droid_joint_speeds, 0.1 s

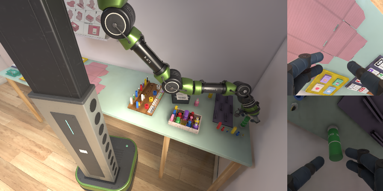R joints 86 34 59 -26 -55 -100, 126 -929 104, 30 -38 -88, 84 54 5, 35, tips 0 -27 145, 12 25 147, -12 25 146. L joints 18 -8 131 -50 -101 -108, 378 428 194, 17 23 -96, -28 94 17, 39, tips 0 29 145, 12 -27 146, -12 -27 146. Torso joints 651. Base. Camera -541 -443 792, 73 15 -67, 19 -98 -1

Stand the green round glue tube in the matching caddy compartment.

[-0.01, 0.06, -0.19, -0.05, 0.11, 0.09, 0.72, 0.000, 0.000, 0.000, 0.000, 0.000, 0.000, 0.000, 0.000, 0.000, 0.00, 0.00, 0.00, 0.00, 0.00, 0.00, 0.69, 0.000, 0.000, 0.000, 0.000, 0.000, 0.000, 0.000, 0.000, 0.000, 0.000, 0.000, 0.000, 0.00]
